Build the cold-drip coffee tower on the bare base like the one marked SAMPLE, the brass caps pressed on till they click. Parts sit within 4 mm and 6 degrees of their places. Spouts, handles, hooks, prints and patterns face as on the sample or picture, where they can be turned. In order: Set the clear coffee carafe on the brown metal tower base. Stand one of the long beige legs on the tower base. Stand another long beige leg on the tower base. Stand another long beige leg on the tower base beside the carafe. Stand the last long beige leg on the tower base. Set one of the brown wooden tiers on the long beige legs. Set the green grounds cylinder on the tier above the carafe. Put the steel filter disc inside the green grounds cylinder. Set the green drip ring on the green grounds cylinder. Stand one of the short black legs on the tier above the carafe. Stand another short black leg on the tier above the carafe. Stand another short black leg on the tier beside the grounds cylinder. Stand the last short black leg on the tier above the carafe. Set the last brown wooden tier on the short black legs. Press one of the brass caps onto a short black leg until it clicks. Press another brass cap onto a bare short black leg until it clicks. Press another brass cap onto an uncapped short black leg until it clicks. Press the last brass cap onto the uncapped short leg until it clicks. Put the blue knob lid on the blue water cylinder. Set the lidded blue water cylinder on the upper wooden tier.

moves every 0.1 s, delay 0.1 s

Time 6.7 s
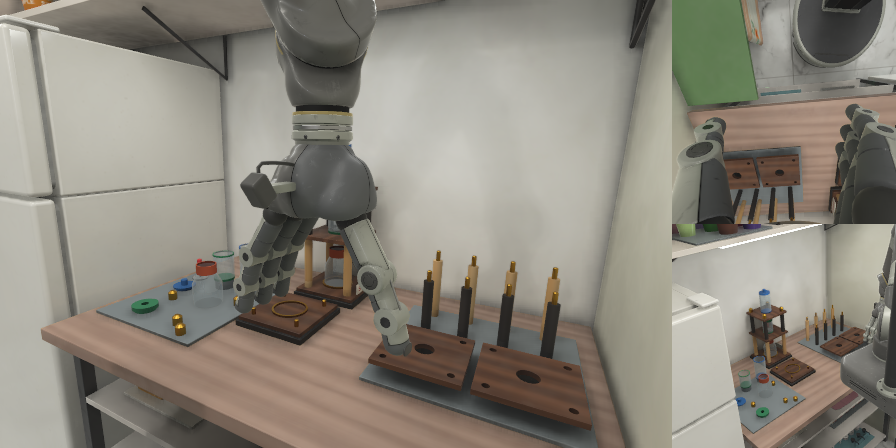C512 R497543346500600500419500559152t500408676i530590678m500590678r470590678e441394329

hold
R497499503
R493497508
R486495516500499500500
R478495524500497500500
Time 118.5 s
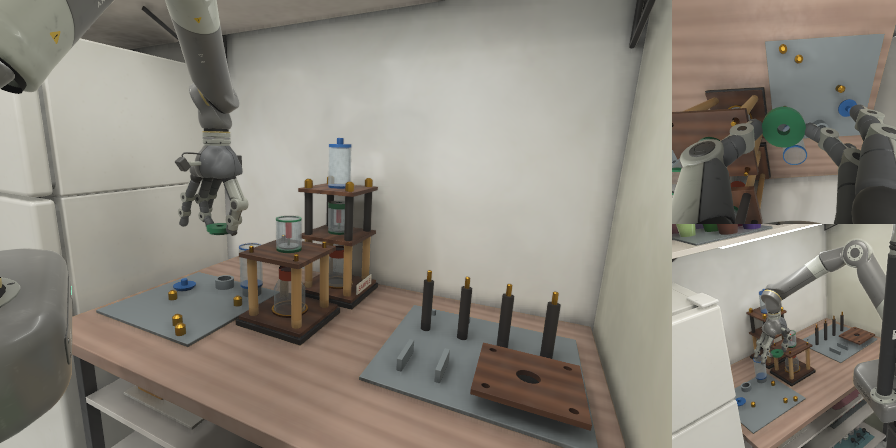C512 R437543461499600501418498557054t500460676i530595676m500537678r470597676e445431373

R544471499500504499500
R545472498500504499500
R546474498499504500500
R546478499499504500500
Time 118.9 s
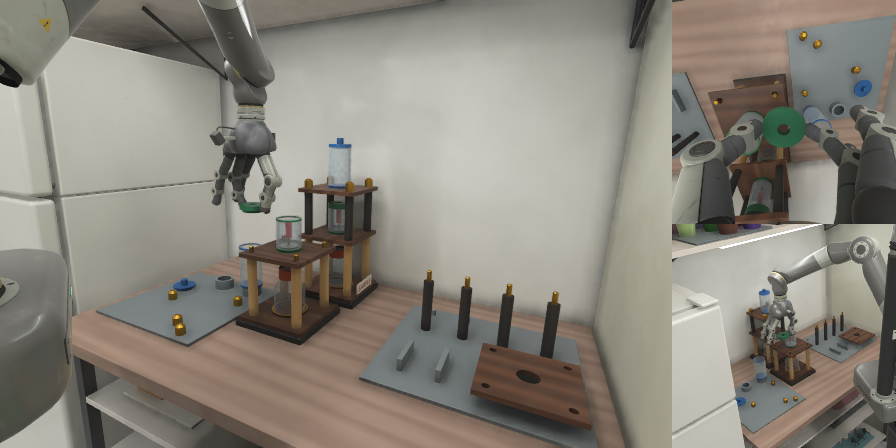C512 R457530460499600501421499562054t500460676i530595676m500537678r470597676e449429366

R541489499500503500500
R532499499500502500500
R521509499
R511516500500501499500
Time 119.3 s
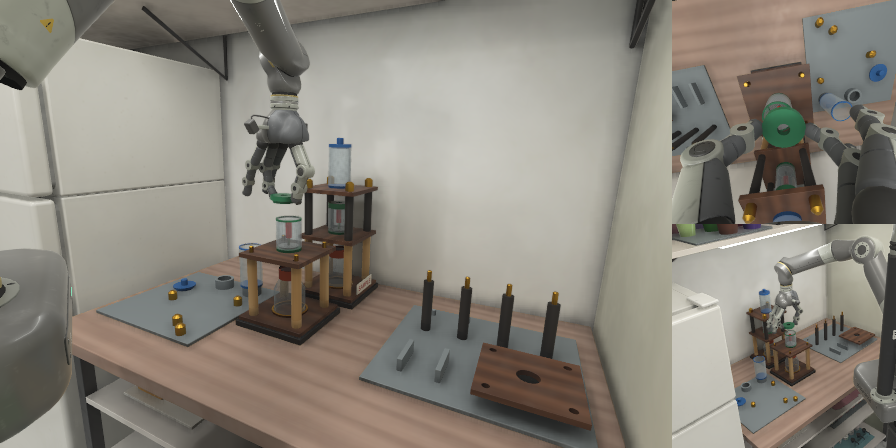C512 R473527459498600501424498565054t500460676i530595676m500537678r470597676e454430365

R503514500
R500507500
R500503500
hold
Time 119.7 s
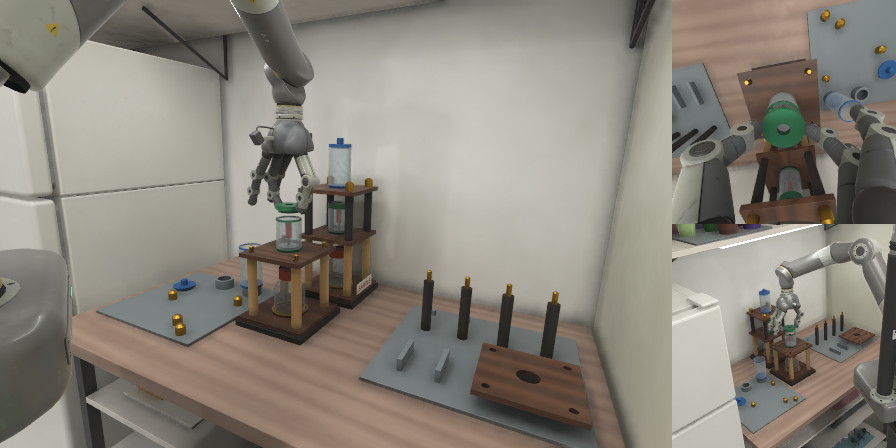C512 R474532459499600500424499566054t500460676i530595676m500537678r470597676e455432366

hold
hold
hold
R500502499
R500504499
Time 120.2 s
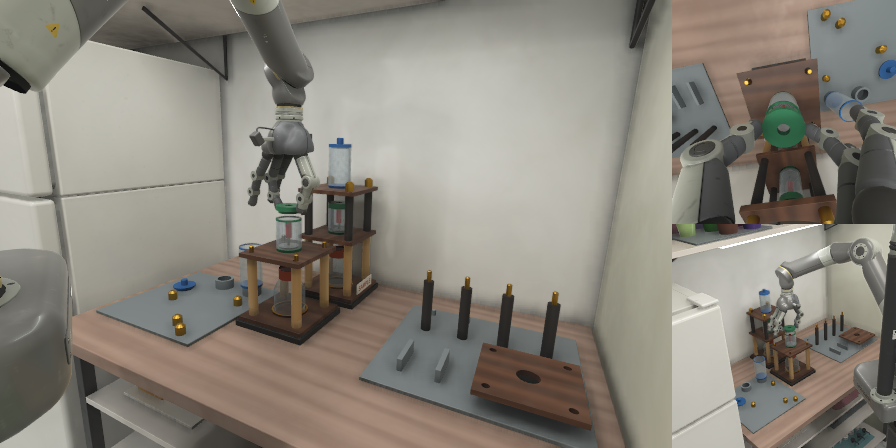C512 R475532459499600501424499566054t500460676i530595676m500537678r470597676e455432367

R500505499
R500505499499500500500
R500505499
R499504500
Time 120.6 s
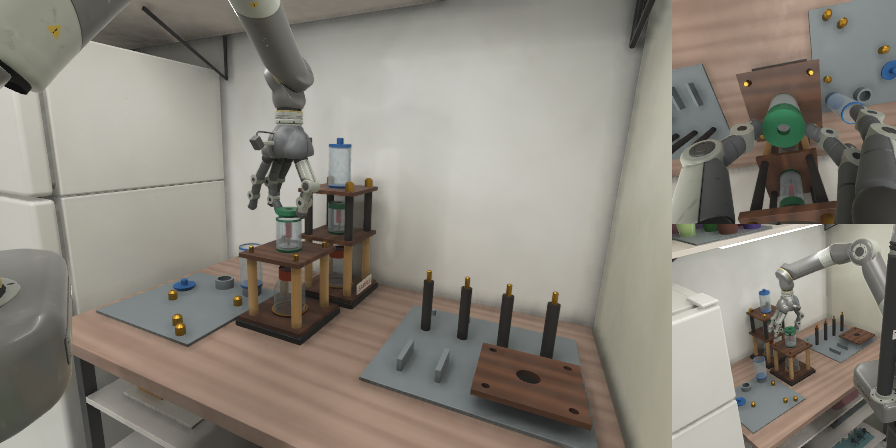C512 R475534458499600500425499566054t500460676i530595676m500537678r470597676e456433367

R499504500
R500504500
R501504500
R501504500
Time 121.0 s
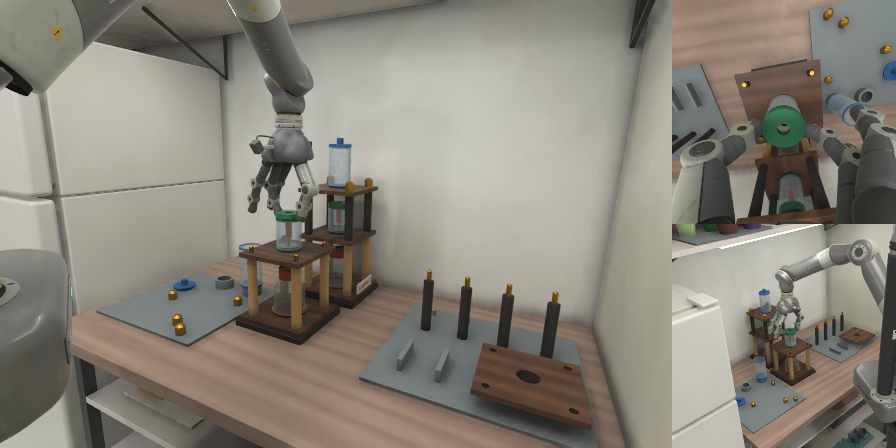C512 R474536458499600500424500566054t500460676i530595676m500537678r470597676e456433368

R501504500
R500504500
R500506500
R500500500
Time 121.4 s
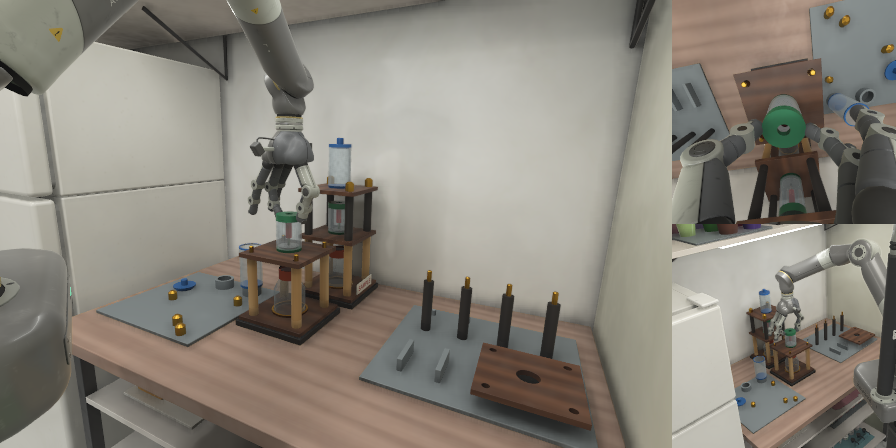C512 R475537458499600500425500566054t500460676i530595676m500537678r470597676e457434368

hold
hold
hold
hold
hold
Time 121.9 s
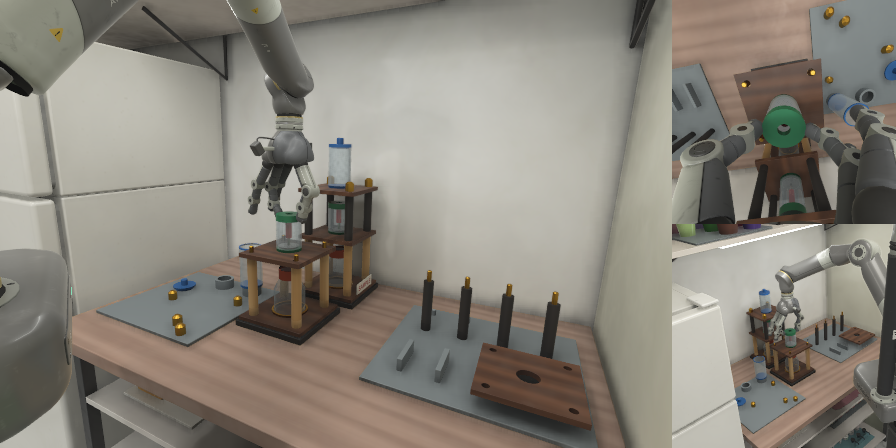C512 R475537459499600500425500566054t500460676i530595676m500537678r470597676e456433368

R500500500t500510498m500485497
Rt500504499m500494499
Rt500499500m500501500
Rt500498500m500502500
Rt500497500m500503500
R501498500t500496500m500503500
R501491500t500493500i500513493m500506500r500512493
R502482498t500495500i500517491m500505500r500520488
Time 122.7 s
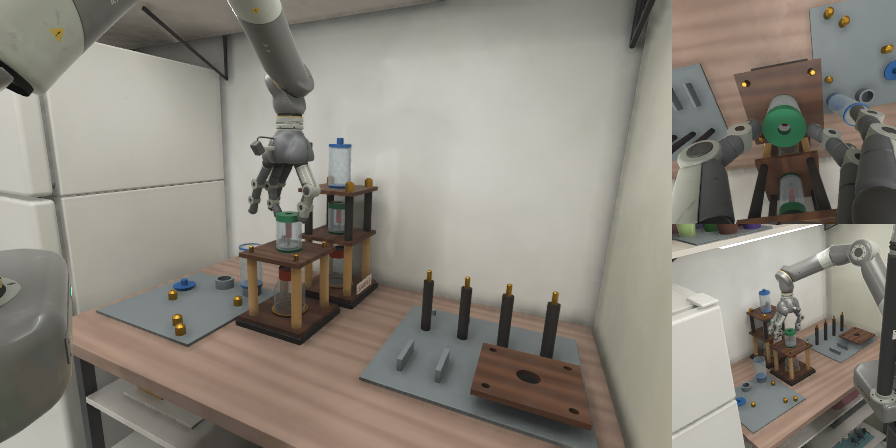C512 R475536459499600500425500566062t500456676i530595676m500541678r470597676e456433368

R507477494501501499500t500497500i500521488r500520487
R514477489502502499500i500517488r500513490
R522483482501502499500i500512491r500506495
R529492477501502499500i500507494r500509492
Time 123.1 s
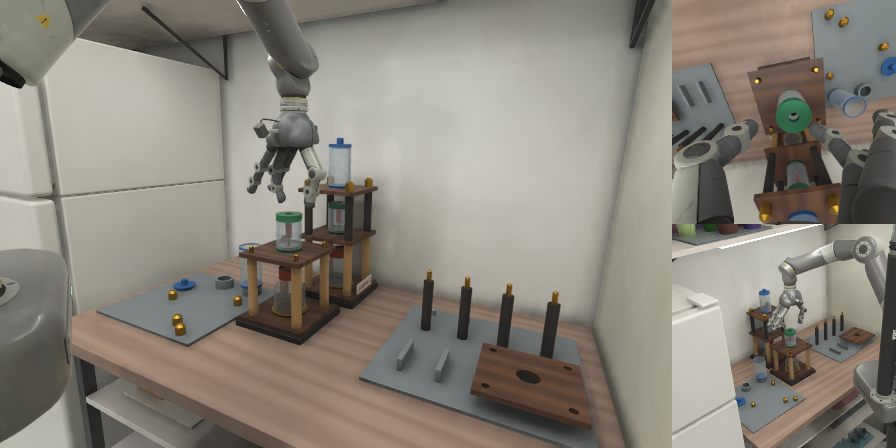C512 R479527455500600502426499567069t500453676i530618662m500545678r470617664e455430363

R536501472502503499500i500504497
R540507469503504499500i500502498r500505496
R543510471503504498500r500504496
R544513475503504498500r500502498
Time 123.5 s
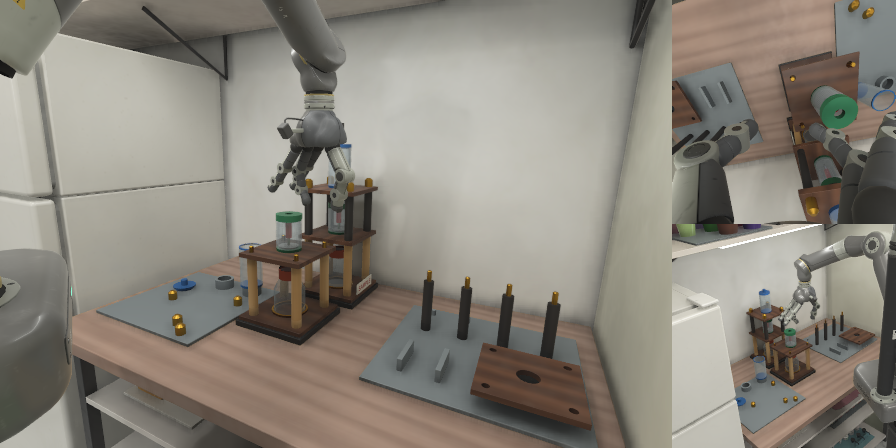C512 R495528442502600505429498570070t500453676i530624658m500545678r470623659e456426354

R545514483503505498500i500504496
R547514488503505498500i500505496
R549513496504504498500
R550513504504504498500
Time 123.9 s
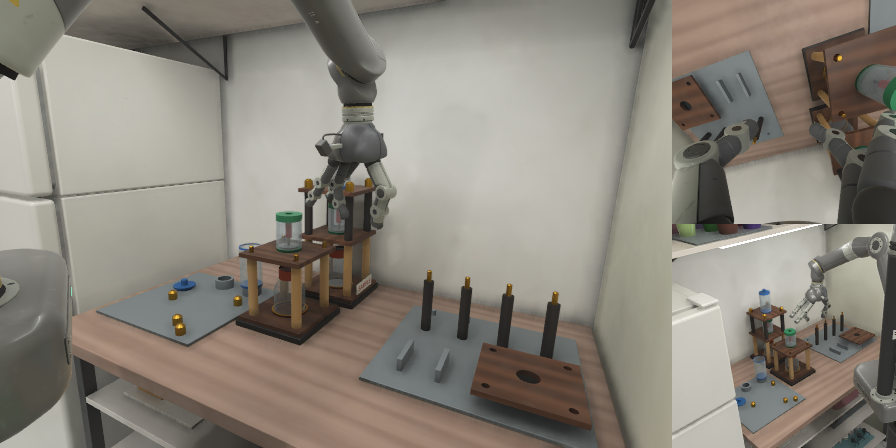C512 R515534435506599510434497575070t500453676i530623658m500545678r470624657e462428350

R549514510503504497500i500501499
R548515515503504497500
R546518517504504498500
R543522517504504498500
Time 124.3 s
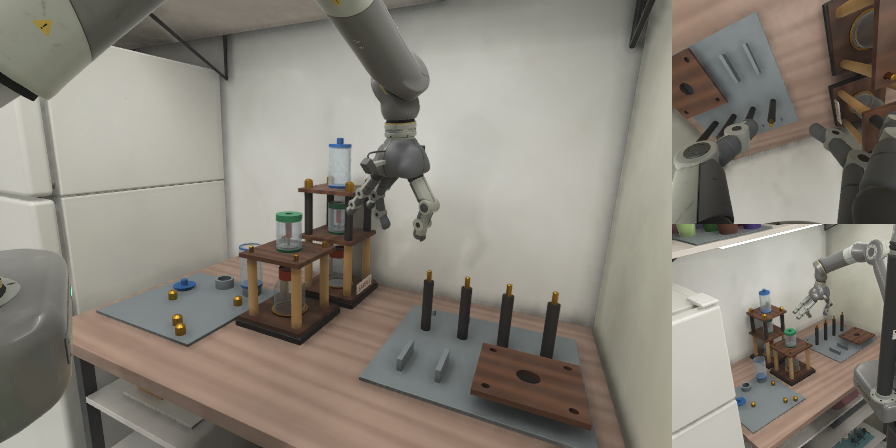C512 R537540439509599514439495579070t500453676i530625657m500545678r470624657e474438354

R535528515503503497500
R526531512502503497500
R515528507502502498500
R507523503
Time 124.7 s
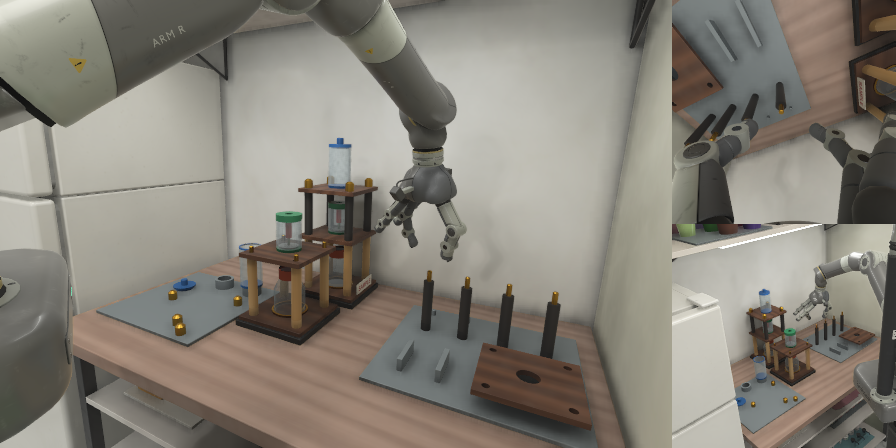C512 R552553444512598516443494582070t500453676i530625657m500545678r470624657e483451361

R501514501
R499507501
R499503501
hold
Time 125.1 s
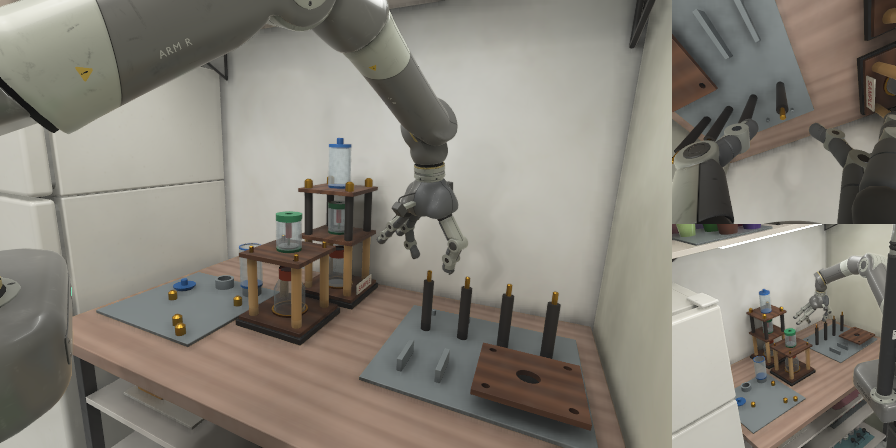C512 R553558445513598517443493582070t500453676i530625657m500545678r470624657e485455362

hold
hold
R500502499t500504500m500496500
R500505499t500505500m500495500
R500508500t500505500m500495500
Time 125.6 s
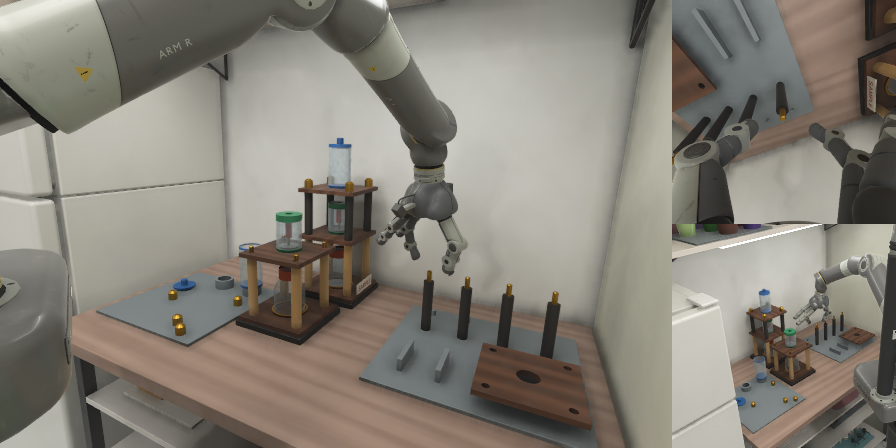C512 R553559445513598517442493582067t500454676i530625657m500544678r470624657e485455362

R500509500t500505500m500495500
R500510500t500505500m500495500
R499512499t500505500m500495500
R499513499t500505500m500495500
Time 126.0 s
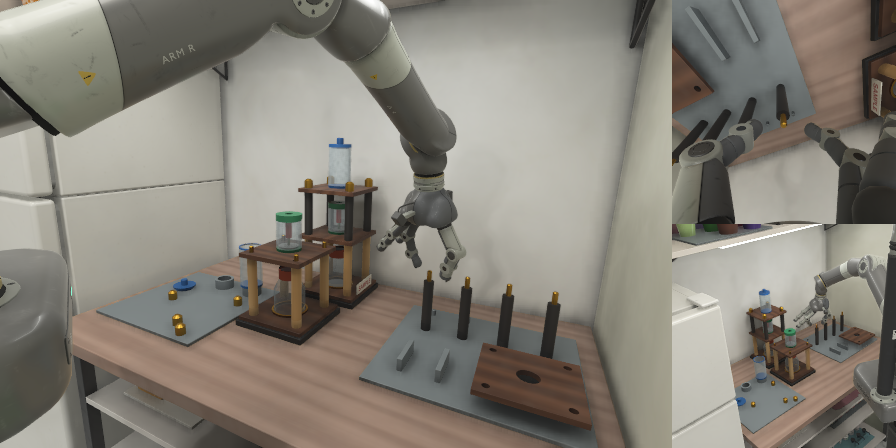C512 R553563445513598517442493581055t500459676i530625657m500538678r470624657e486457362

R500513500t500505500m500495500
R500512500t500505500m500495500
R500511500t500505500m500495500
R500509500t500505500m500495500
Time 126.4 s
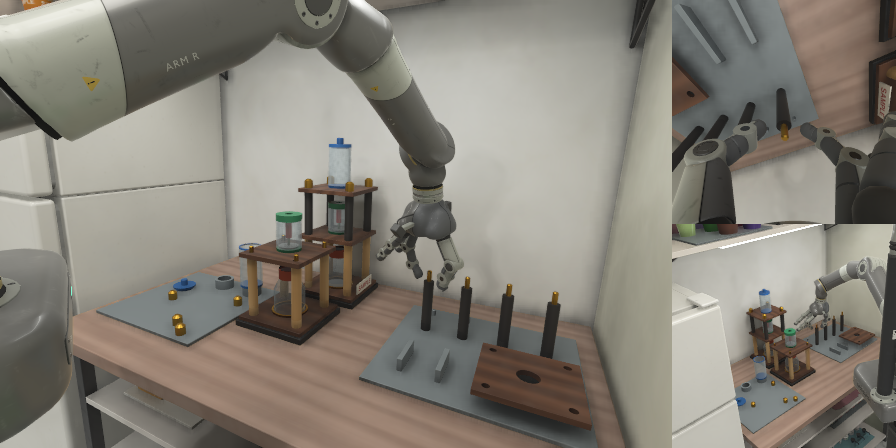C512 R553569445513598517443493582044t500465676i530625657m500532678r470624657e487459363

R500507500t500505500m500495500
R499505500t500505500m500495500
R499504500t500505500m500495500
R500502500t500505500m500495500
